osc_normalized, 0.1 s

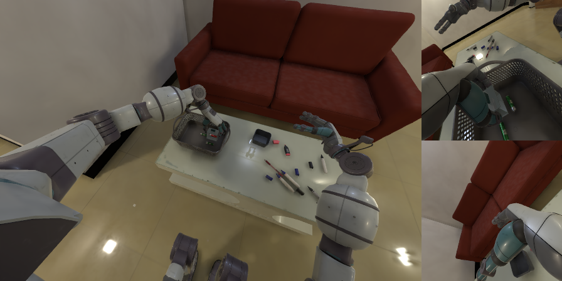R 783 -219 277, 35 93 -9, 89 -36 -27, 119, tips 21 -14 152, 30 130 154, 6 130 155. L 721 185 75, -13 0 -99, 1 100 -1, 60, tips 22 -17 153, 30 -98 155, 6 -98 154. Camera 243 24 767, 51 19 -84, 35 -94 0

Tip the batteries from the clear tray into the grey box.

[0.000, -0.001, 0.000, 0.000, 0.000, 0.000, -1.00, 0.000, 0.000, 0.000, 0.000, 0.000, 0.000, 0.000, 0.000, 0.000, -0.031, 0.000, -0.038, 0.004, -0.056, 0.000, 0.24, 0.000, 0.000, 0.000, 0.000, 0.000, 0.000, 0.000, 0.000, 0.000]
